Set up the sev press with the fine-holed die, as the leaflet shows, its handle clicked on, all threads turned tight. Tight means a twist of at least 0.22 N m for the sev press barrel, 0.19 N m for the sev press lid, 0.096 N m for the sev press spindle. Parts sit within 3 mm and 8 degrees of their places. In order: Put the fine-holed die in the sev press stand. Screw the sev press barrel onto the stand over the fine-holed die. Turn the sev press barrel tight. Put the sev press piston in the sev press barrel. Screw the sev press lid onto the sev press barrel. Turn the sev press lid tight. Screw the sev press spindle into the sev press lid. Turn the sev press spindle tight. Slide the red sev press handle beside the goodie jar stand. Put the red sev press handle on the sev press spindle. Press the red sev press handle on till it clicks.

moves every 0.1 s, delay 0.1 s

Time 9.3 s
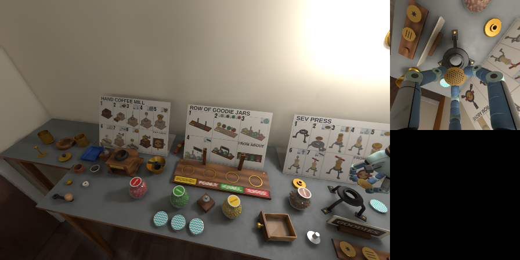C540 R653634336500600500523500597039t500473646i524514646m476514646e596545277

R499506500
R499512500
R499519501
R500523501
R500523500
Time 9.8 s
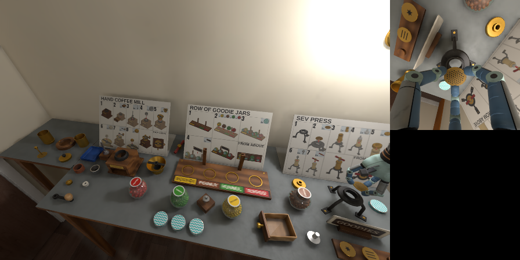C540 R653640337500600500523500597039t500473646i524514646m476514646e597547278

R499521500501499500500
R499516500
R500511500500500500500
R500505500
R500502500
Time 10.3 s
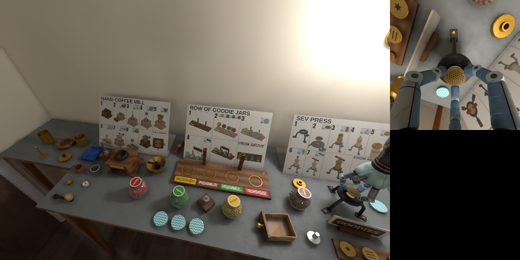C540 R653649337500600500523500597040t500473646i524514646m476514646e598550280

hold
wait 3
R501501500t500508498i491494497m509494497
Rt500503499i497498499m503498499
R500500499t500499500i501501500m499501500
Rt500497500i503502500m497502500
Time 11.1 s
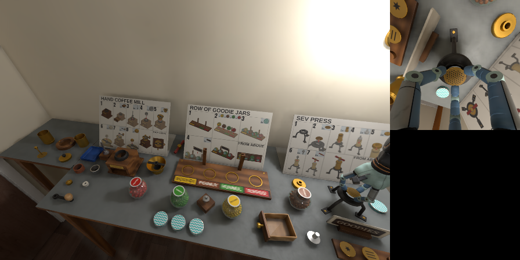C540 R653649337500600500523500597041t500472646i524514646m475515646e599551280

R500501500m498501500
hold
Rt500498500
Ri501500500m499500500
Rt500498500
R500498500t500493500i506503500m494503500
R501489499501499499500t500491500i508505500m492505500
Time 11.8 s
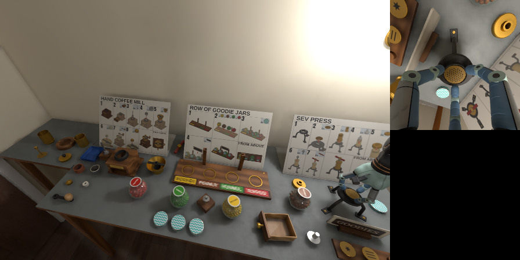C540 R653650337500600500523500597048t500468646i527516646m472516646e599551280

R503480496502497498500i507504500
R509478487508493491500
R517482478515489483500
R519487473517486477500
R521492472516485474500
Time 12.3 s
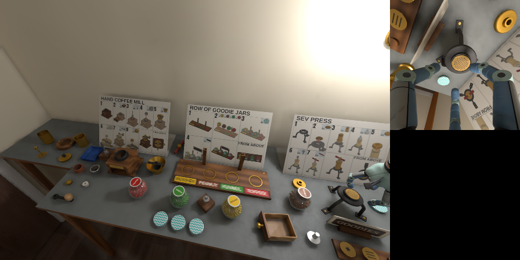C540 R658641332513598513512485598066t500459646i535520646m465521646e594539271

R525496468508484477500
R530498464499482480500
R534501462490480488500
R535504462482479497500
R533506467478481508500
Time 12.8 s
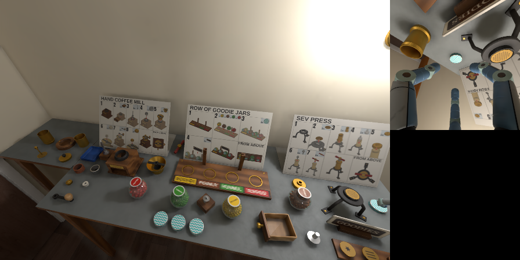C540 R673638314539587531471479594066t500459646i535520646m464521646e592530259

R529506473478485517500
R524508477481488520500
R520510480485490519500
R515512484490492514500
R510514490495494508500
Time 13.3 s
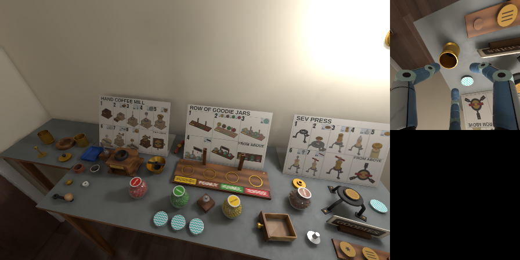C540 R687643299508600505447500585066t500459646i535520646m464521646e611546260

R505510495497496504500
R501504498
hold
hold
hold
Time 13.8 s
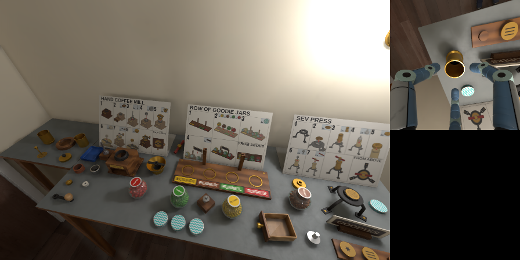C540 R690647295500600499441500581066t500459646i535520646m464521646e617553261

R500504500
R500509500501501499500
R500514500
R500517500
R500517500
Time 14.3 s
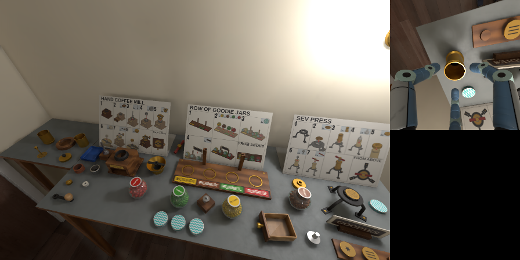C540 R690650295501600500442500582066t500459646i535520646m464521646e618554261

R500516500t500505500i497498500m504498500
R500512500
R500509500t500505500i497498500m504498500
Rt500505500i497498500m504498500
Rt500505500i497498500m504497500
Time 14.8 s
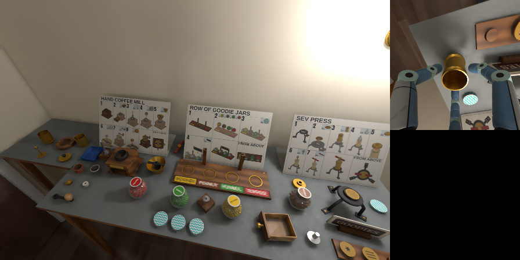C540 R690658296501600500442500582059t500464646i533519646m468519646e619557262

R500500500t500505500i497498500
Rt500505500i497498500m503498500
Rt500499500i497498501m504498501
Rt500499500i497498501
Ri496498500m504498500
